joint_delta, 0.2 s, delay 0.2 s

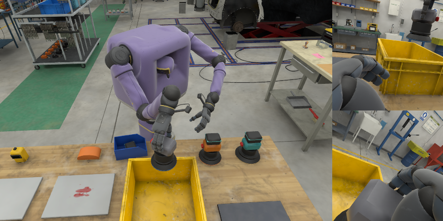R joints 40 5 5 103 136 111 -135, 509 -421 1223, 14 -14 -98, 21 -96 17, 60, tips 17 4 106, 26 79 106, 7 79 106. L joints 65 20 -98 82 128 -10 -8, 433 -93 1063, -37 -70 -62, -81 56 -15, 83, tips 17 11 104, 26 -92 107, 7 -92 107. Torso joints 537. Camera 908 -836 1828, -54 58 -61, 74 67 -1

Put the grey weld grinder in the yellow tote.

R541522543326484416613485t503542490i500472494m500485498 L500501500502500501500500t500501499i500499500m500500500
